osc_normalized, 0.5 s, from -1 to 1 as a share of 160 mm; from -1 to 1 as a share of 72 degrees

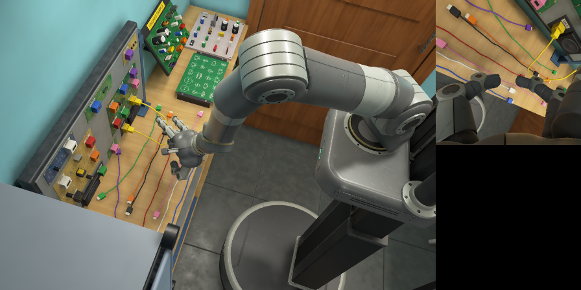R 567 71 935, 51 -11 -85, 48 -78 39, 26, tips 0 -26 158, 30 125 157, 0 23 160, -30 125 157. Base. Camera 341 651 1946, 8 -56 -83, -94 -31 11

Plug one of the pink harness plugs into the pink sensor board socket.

[-0.085, 0.597, -0.221, -0.022, 0.254, 0.377, 0.66, 0.000, 0.000, 0.000, 0.000, 0.000, 0.000, 0.000, 0.000, 0.000, 0.000, 0.000, 0.000, 0.000, 0.000, 0.000]
